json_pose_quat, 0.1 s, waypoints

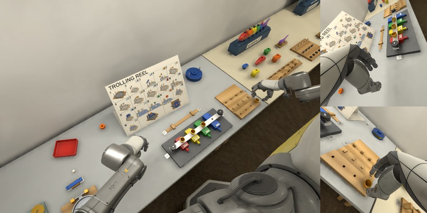R 372 -454 65, 0 0 -100, 98 18 0, 38, tips 14 24 134, 26 78 135, 7 78 135, -11 43 71. L 474 296 132, 0 0 -100, -50 87 0, 40, tips 14 -22 134, 26 -78 136, 7 -79 135, -11 -43 71. Base. Camera 157 421 952, 47 -35 -81, -60 -80 -1
{"right": {"position": [0.372, -0.454, 0.065], "rotation": [0.002, 0.641, 0.767, 0.000], "gripper": 0.038, "thumb": [0.014, 0.024, 0.134], "index": [0.026, 0.078, 0.135], "middle": [0.007, 0.078, 0.135], "ring": [-0.011, 0.043, 0.071]}, "left": {"position": [0.474, 0.296, 0.132], "rotation": [0.000, 0.259, -0.966, 0.002], "gripper": 0.040, "thumb": [0.014, -0.022, 0.134], "index": [0.026, -0.078, 0.136], "middle": [0.007, -0.079, 0.135], "ring": [-0.011, -0.043, 0.071]}, "base": [0.000, 0.000, 0.000]}

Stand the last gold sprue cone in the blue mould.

{"right": {"position": [0.372, -0.454, 0.056], "rotation": [0.002, 0.642, 0.767, 0.000], "gripper": 0.037, "thumb": [0.014, 0.025, 0.134], "index": [0.026, 0.077, 0.135], "middle": [0.007, 0.077, 0.135]}, "left": {"position": [0.475, 0.297, 0.132], "rotation": [0.000, 0.257, -0.967, 0.000], "index": [0.026, -0.079, 0.136], "ring": [-0.011, -0.044, 0.070]}, "base": [0.000, -0.001, 0.000]}
